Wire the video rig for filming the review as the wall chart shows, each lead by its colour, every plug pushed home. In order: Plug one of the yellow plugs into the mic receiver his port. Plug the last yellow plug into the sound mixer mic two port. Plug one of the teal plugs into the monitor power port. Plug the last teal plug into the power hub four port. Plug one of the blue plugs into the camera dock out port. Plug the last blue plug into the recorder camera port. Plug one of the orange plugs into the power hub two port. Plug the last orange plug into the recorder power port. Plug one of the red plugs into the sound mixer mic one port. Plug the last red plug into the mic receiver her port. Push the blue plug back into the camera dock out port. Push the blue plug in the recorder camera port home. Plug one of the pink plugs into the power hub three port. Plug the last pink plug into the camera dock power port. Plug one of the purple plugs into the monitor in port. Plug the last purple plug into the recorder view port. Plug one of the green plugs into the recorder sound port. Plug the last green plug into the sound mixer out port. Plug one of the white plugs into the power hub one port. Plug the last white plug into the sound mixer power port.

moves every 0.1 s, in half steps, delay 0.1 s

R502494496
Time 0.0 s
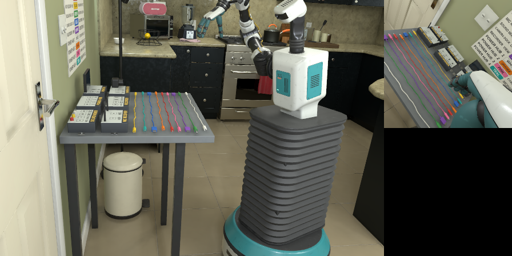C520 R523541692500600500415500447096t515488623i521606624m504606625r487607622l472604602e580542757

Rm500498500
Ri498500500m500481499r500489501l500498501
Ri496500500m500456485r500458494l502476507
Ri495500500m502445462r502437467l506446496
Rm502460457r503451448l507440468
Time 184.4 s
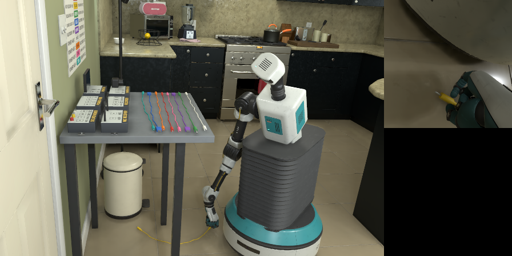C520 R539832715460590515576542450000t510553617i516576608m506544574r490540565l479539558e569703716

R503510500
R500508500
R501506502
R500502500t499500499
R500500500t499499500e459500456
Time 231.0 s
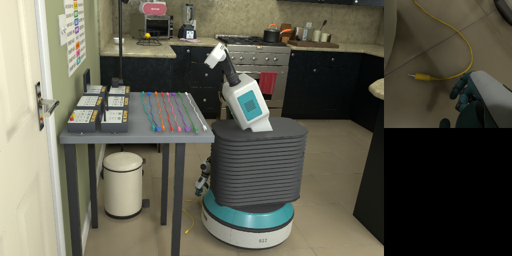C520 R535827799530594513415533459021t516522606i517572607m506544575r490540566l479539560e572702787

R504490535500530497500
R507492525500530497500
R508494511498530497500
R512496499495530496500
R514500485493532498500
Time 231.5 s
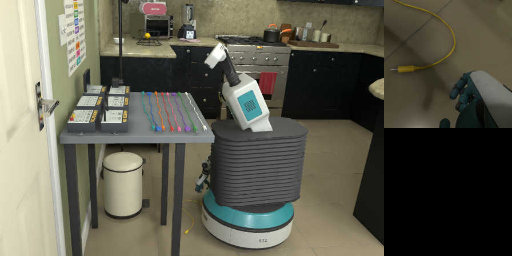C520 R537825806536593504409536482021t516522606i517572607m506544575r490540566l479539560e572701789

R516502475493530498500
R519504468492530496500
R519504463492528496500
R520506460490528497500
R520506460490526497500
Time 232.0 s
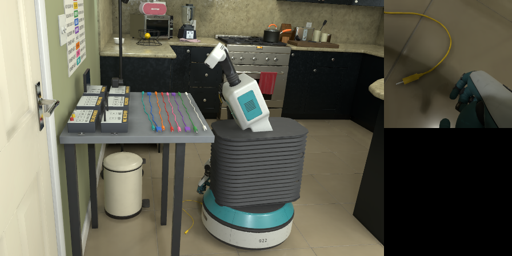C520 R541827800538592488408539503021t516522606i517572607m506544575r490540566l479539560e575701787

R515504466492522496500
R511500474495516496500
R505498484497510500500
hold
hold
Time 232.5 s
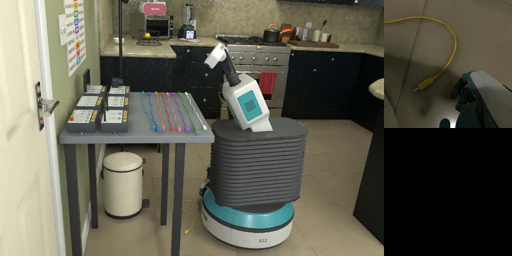C520 R544828792537590476410541517021t516522606i517572607m506544575r490540566l479539560e577702783

hold
Rt500509500
Rt500508501
Rt500508500
Rt501508500
Rt501508500
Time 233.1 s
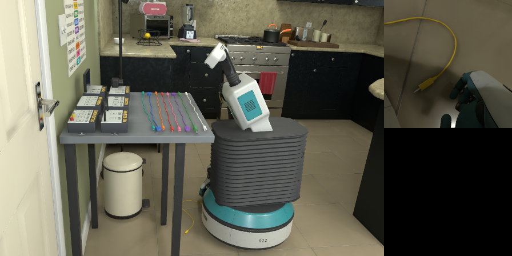C520 R544828791537590476410541517013t516530607i517572607m506544575r490540566l479539560e577702783

Rt501507501
Rt500505501
Rt500505502
Rt500504502
Rt500503503
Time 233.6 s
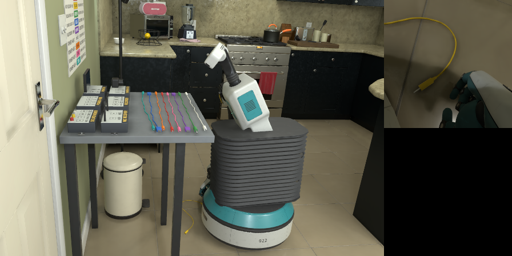C520 R544828792537590476410541517003t517540608i517572607m506544575r490540566l479539560e577702783

Rt500503502
Rt499503502
Rt499503502
Rt499503502 B499499502
Rt500503502 B496497509
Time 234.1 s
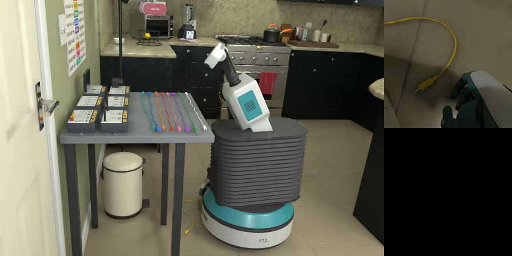C520 R544828792537590476410541517000t516545612i517572607m506544575r490540566l479539560e577702783

Rt499501502 B492495519
Rt499500502 B487492529
Rt499499502 B482489539
Rt499499502 B478486549
Rt499499502 B475483557
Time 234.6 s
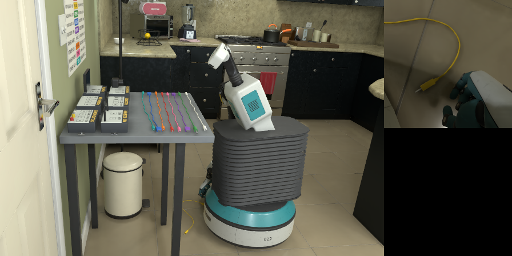C520 R543828791538590479409541510000t515546616i517572607m506544575r490540566l479539560e576702785

Rt499499502 B472480565
Rt499499502 B470479570
B467477577
Rt499499501 B465476579
Rt499499501 B464475582
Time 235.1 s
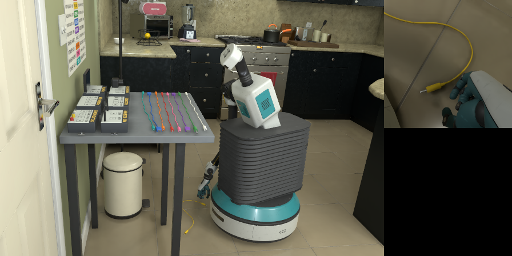C520 R540828789542590490410541485000t514544619i517572607m506544575r490540566l479539560e574702793

B464474584
B464474584
Rt500499501 B464474583
B465475581
B467477577
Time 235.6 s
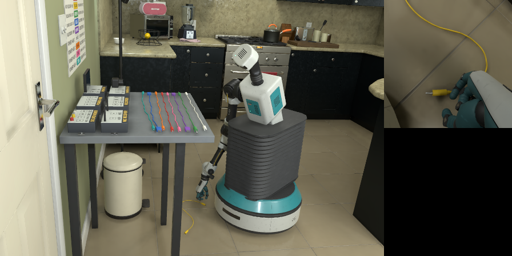C520 R538828786544590502417541462000t513543620i517572607m506544575r490540566l479539560e570702798

B469479572
B471480566
B475483558
B478485551
B482488542
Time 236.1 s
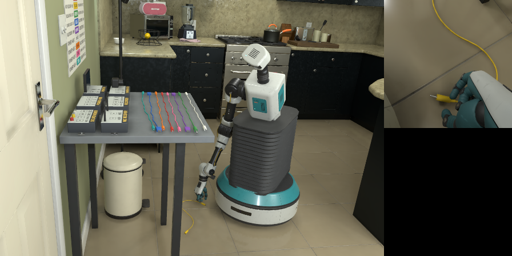C520 R537828783542590513429541442000t513542621i517572607m506544575r490540566l479539560e565702803

Rt499500500 B486491532
Rt499499500 B490494521
B495497511
Rt500501500
hold
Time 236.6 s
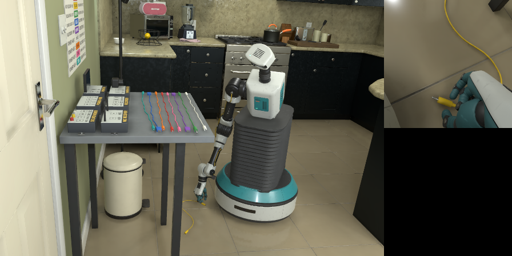C520 R537828782540590517436541435001t512542621i517572607m506544575r490540566l479539560e562702804

hold
R500504500
R500514503t500499500
R498518501t500499500
R498518501
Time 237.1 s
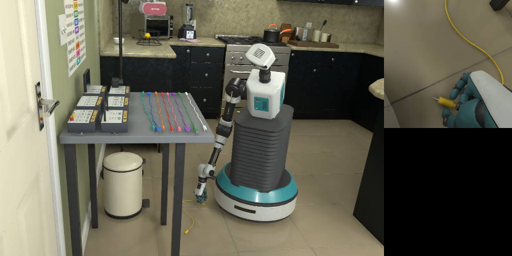C520 R537830782540590517436541435000t512543621i517572607m506544575r490540566l479539560e561703802

R500516500
R500514500
R501510502
R500506500
hold
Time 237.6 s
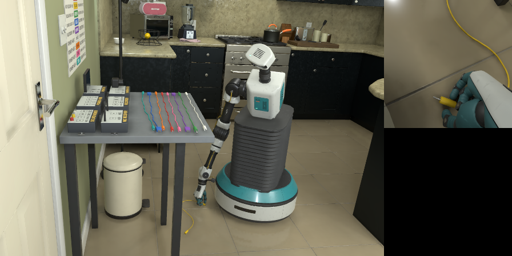C520 R537834782540590517436541435001t512542621i517572607m506544575r490540566l479539560e555704791

R499498498e483500478
Rt500499500e487500482
R499496498t499498500
Rt499500500
hold
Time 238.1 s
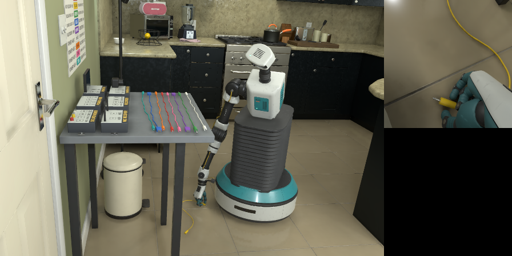C520 R536835782540590517436541435002t513541621i517572607m506544575r490540566l479539560e551704787

Rt500499500
Rt499495501
Rt501503500
Rt503510498
Rt503511497
Rt502511497
hold
Rt501509498
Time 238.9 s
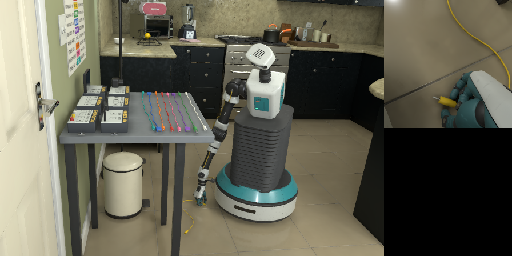C520 R537835783540590517436541435001t514542621i517572607m506544575r490540566l479539560e551704787

Rt501506498
Rt500506498
hold
hold
R503496498503500498500e504502495
R502496496506500495500t500504499e507502490
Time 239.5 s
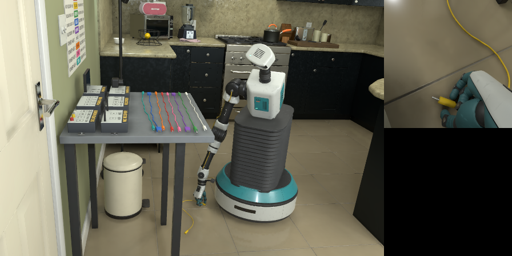C520 R536835783540590518436541435002t514541622i517572607m506544575r490540566l479539560e551704787

R502496496510500493500e510502490
R503496498510500493500t500501500
Rt500501499
R507496500i500502501
hold
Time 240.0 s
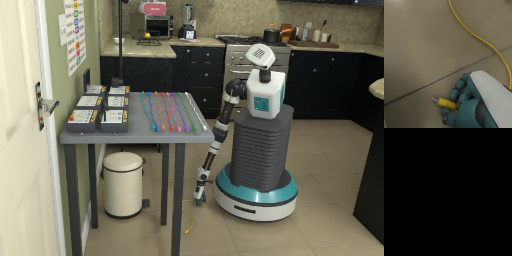C520 R536835782544587522438547438000t514545621i517569606m506544575r490540566l479539560e552705785

hold
hold
Rt500511496
Rt501511495i500501500
Rt501512495i500501501
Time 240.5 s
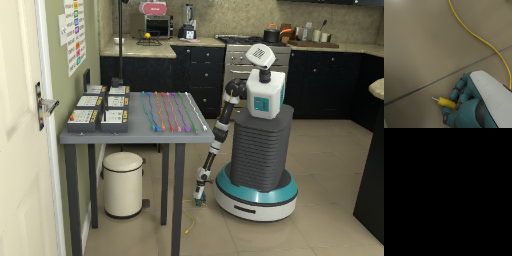C520 R536835782544587522437547438000t514547620i517570606m506544575r490540566l479539560e553705786

Rt502512494
Rt502512493
hold
Ri500500501
hold
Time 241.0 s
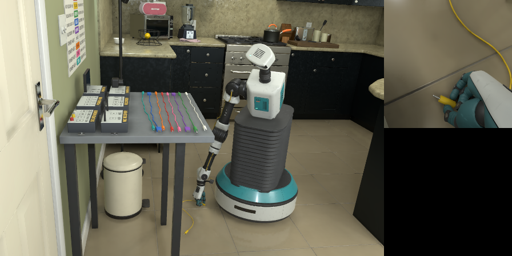C520 R536835782544587522438547438000t514550618i517571605m506544575r490540566l479539560e553705786

hold
R504496499510500493500t502511494
R505494496514500489500e491500462
R505494496513500490500i500500501
R507496500508500494500
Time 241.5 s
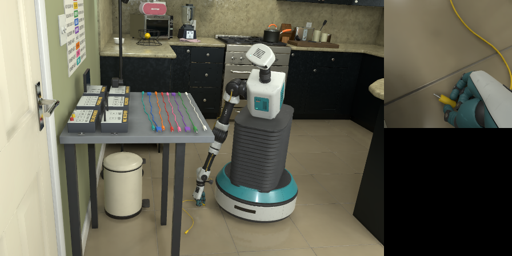C520 R536834782546585526439551440000t514551618i517570604m506544575r490540566l479539560e552705783

Rt502509495
Rt501508496
hold
Rt498512494
Rt499513494
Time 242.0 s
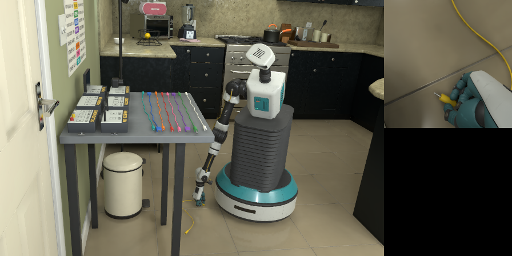C520 R536834782547584528439553441000t514552617i518569604m506544575r490540566l479539560e551705781

hold
hold
hold
Ri500501501
hold
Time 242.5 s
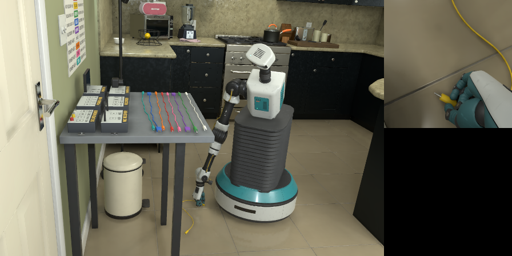C520 R536834782547584528439553441000t513553618i517569604m506544575r490540566l479539560e551705781

hold
hold
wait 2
R510498503500500497500
R510498503500502497500
R511498504
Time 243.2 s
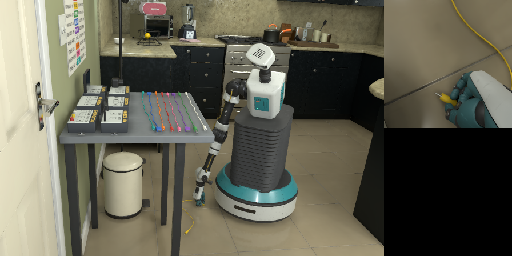C520 R536834782547584527439552441000t513554618i518570603m506544575r490540566l479539560e551705781

hold
R509498506503500498500
R510498507502502499500
R513498508
R513498508
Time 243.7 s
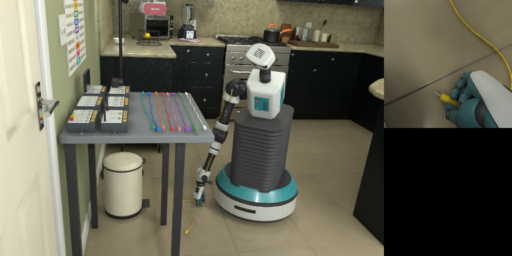C520 R536834782546585525438551441000t513554617i518570603m506544575r490540566l479539560e552705782

R513500508502502496500
R513500510e496500488
R514500512503502498500e495500486
R516500511503502498500t500507497e498500487
Re501500494
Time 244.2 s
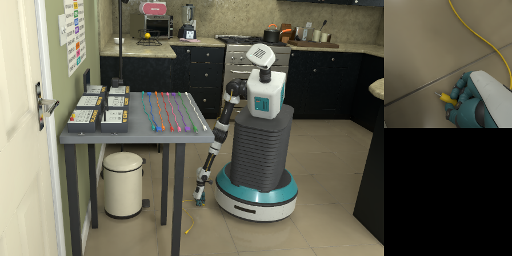C520 R536835782545586524436550441000t513554617i518570602m506544575r490540566l479539560e552705782

R516500511
hold
hold
Rt500473507i498502505m500500499
Rt502457507i499501504m500500497r500500498l500500498
Rt502460505i498504504r500500497
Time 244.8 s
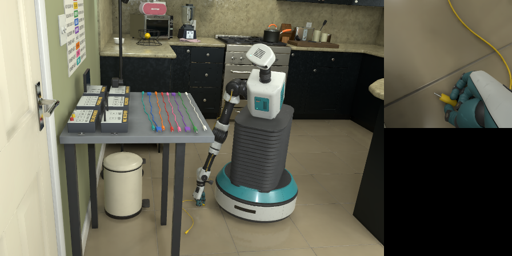C520 R536835782545586524436550441000t513543621i518568603m506544574r490540566l479539560e552705782

R518498517t502481499i499504504m500500497r500500497l500500497
Rt501497498m500500497r500500497l500500497
Rt501502498i499503504m500500497r500500497e494500489
Rt501504497i499502503m500500497r500500497l500501498
Rt500505497m500500497r500501497l501501498
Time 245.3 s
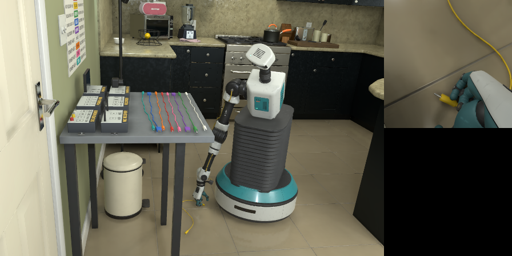C520 R536835782545586523436549441026t516516622i518568603m506544569r490540561l479539555e551705782

Rt500504497i499501503m500500497e506500505
Rt500503498m500500497r500501498l500501498
R518496517t500502499m500500497r499501498
Ri499501503m500501498l500501498
Rm500501498r500501498l500501499
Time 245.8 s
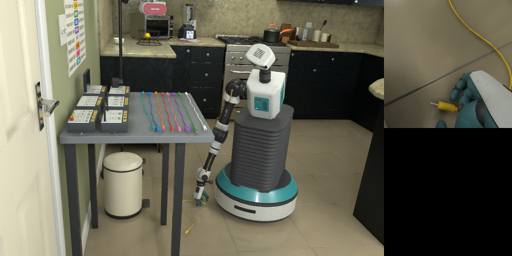C520 R536835783545586523436550441020t516521618i518568604m506544564r490542558l479541552e552705784

R514496512l500501499
Rr500501499
R514496512504500495500t500500499
R513496510
hold
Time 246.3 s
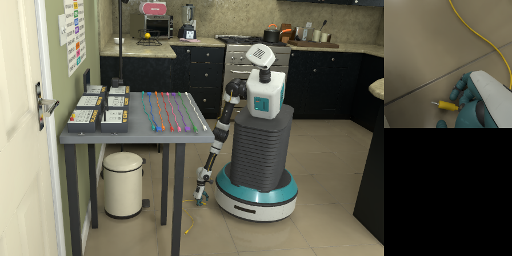C520 R537834783546586523437550441020t516522617i517569605m506545563r490543556l478542551e554705787

R510494507
Ri500499500
hold
Rt500500499
R501494502
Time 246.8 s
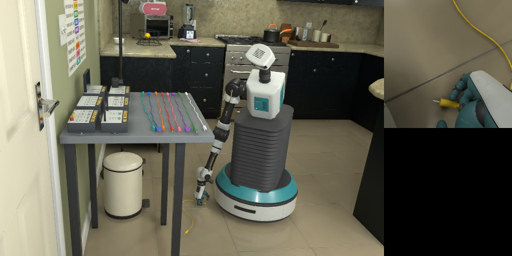C520 R538834784547585524437552442020t516522617i517568605m506545563r490543556l478542551e556705789

hold
R501492502t500499500i500501500
Rt499494493i499509502m500499508r500498507l501498506
Rt499495492
R499494498t500496494
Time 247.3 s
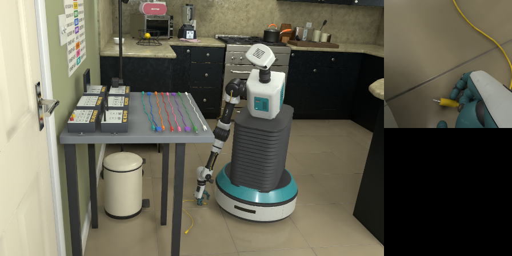C520 R538834784548584525438552442025t516519612i517573607m506544567r490541560l479540554e556705790

Rt501499497i499503501m500500505r500500502
R502494499t501500498m500500504r500500502l500500502
R503494500498500501500r500500502
R504494502497498502500r500500502l500500502
R501494502
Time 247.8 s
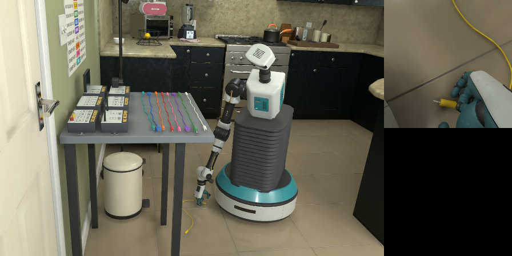C520 R538833784547585524437551441028t516517607i516577608m506544574r490541565l479540559e557705792

R500494500497496502500l500499501
R502492499
R503492500497498502500
R503494500497498502500
R503494500497496502500
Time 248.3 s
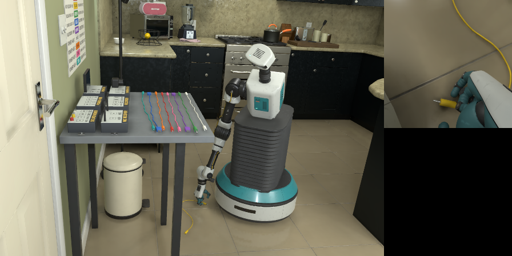C520 R538832784545586523438549438028t516517607i516577608m506544574r490541566l478539560e559704795

R502494499497496502500
R501492502
R501492502497498502500
R503492500497498502500
hold
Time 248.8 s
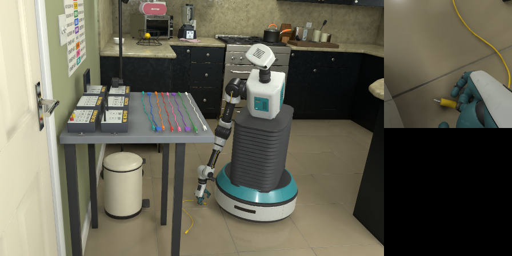C520 R538832784543588522439546436028t516517607i516577608m506544574r490541566l478539560e560704798

R502496499498498501500
hold
hold
hold
Rt504510501
Rt504511501
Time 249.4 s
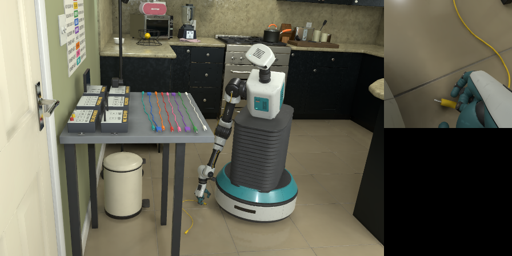C520 R539832784542588522439545435028t516518607i516577608m506544574r490541566l478539560e560704799

Rt504511501
Rt504511500
Rt504511499
Rt503511499
Rt501511498
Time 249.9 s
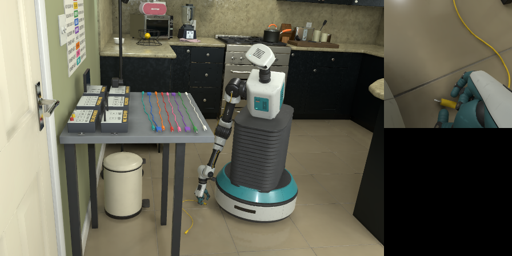C520 R539832784542588522439545435010t523536608i516577608m506544574r490541566l478539560e560704799

Rt500510499
Rt500509499
Rt500507500
Rt500506501
Rt500505502
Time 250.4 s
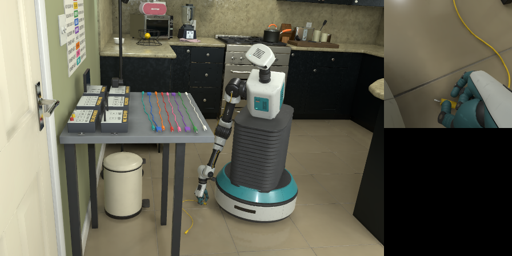C520 R539832784542588522439545435000t524550607i516577608m506544574r490541566l478539560e560704799

Rt499503503
Rt494477501i500496500
Rt493466499i500501500
Rt493468498
hold
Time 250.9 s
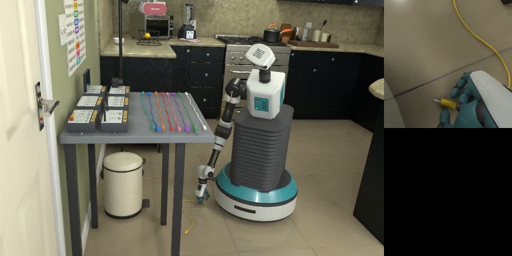C520 R539832784542588522439545435017t518528609i516576608m506544574r490541566l478539560e560704799

Rt498493499
hold
Rt500499499
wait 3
Rt499509501
Rt500510501
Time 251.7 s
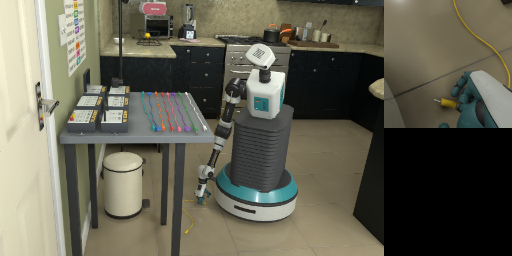C520 R539832784542588522439545435030t515517607i516578608m506544574r490541566l478539560e560704799

Rt500510501
Rt500510500
Rt500510500
Rt500510499
Rt500510499
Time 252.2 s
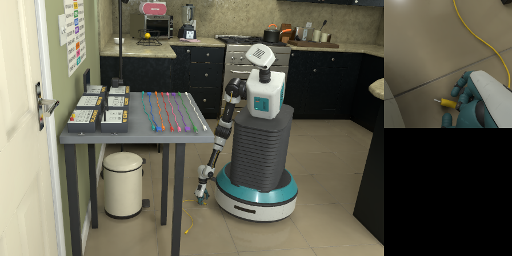C520 R539832784542588522439545435013t515533608i516578608m506544574r490541566l478539560e560704799

Rt500510498
Rt501510498
Rt501509498
Rt501508499
Rt500506500
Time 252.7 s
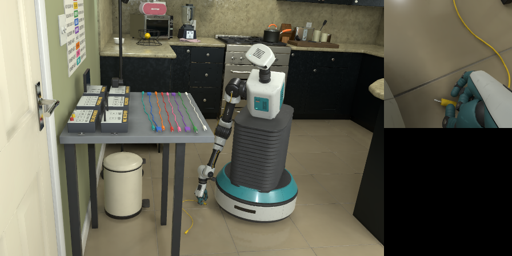C520 R539832784542588522439545435000t516548606i516578608m506544574r490541566l478539560e560704799

Rt500505501
R501494502500498500500t499504502
R501494504499492498500t499504502
R500492507500488497500t499503502
R499492506500486497500t499503502
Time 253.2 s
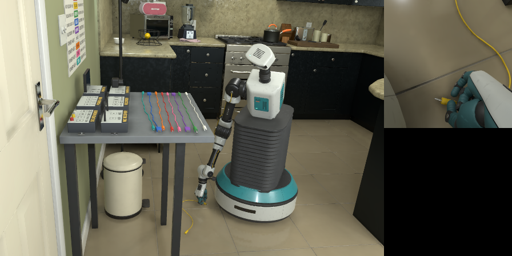C520 R539831784542588523442546433000t515556608i516578608m506544574r490541566l478539560e560703799

R502492506499486498500t499502502
R502492506499486498500t499501502
R502492506499488498500t499500502
R501492504499488498500t499499502
R501494504500490500500t499499502
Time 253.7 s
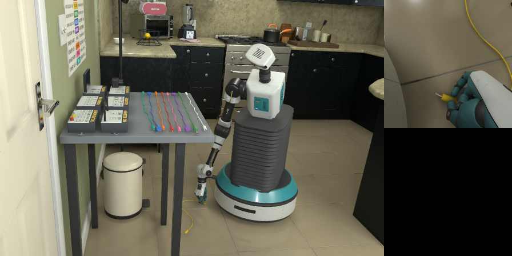C520 R539830786541587527450546426000t513557611i516578608m506544574r490541566l478539560e559703801

hold
Rt499500502
R500496500t499500501
Rt499500501
Rt497492504
Rt496490505
hold
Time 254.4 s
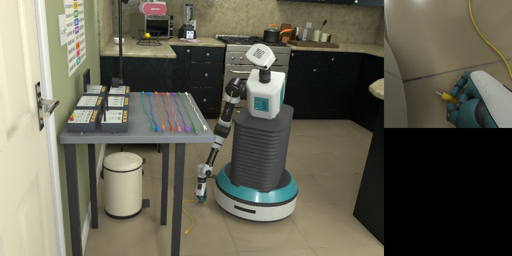C520 R539830786540587529453546425000t510552616i516578608m506544574r490541566l478539560e559703801

hold
Rt499498501
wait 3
Rt500499500
Rt500498501
Rt500499500
hold
hold
R500502500t500501500
R500506500
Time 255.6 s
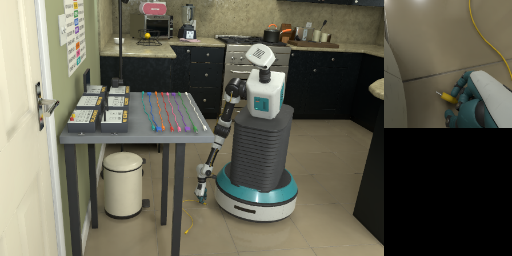C520 R539830786540587529453546425002t508544620i516578608m506544574r490541566l478539560e559703801

R500510497
R502510499t499498501
R499508498
R500504500
R500502500
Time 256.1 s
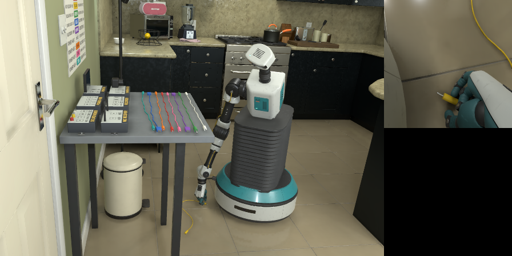C520 R539833786540587529453546425003t507543621i516578608m506544574r490541566l478539560e555704794

R502500499
hold
Rt500501500
R500496500t500501500
Rt499498501
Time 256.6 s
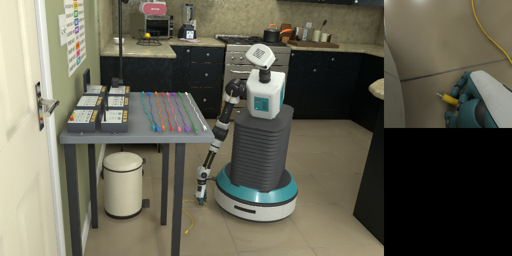C520 R539834786540587529453546425003t507543621i516578608m506544574r490541566l478539560e554704791

hold
hold
R502496503t500499500
hold
R502496503
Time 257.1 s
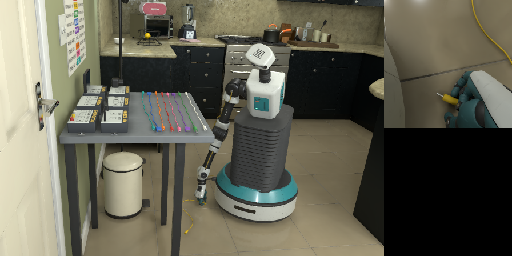C520 R539834787540587529453546425005t506541622i516578608m506544574r490541566l478539560e553704791

Rt500501500
Rt500502500
hold
Rt500499500
Rt499497501
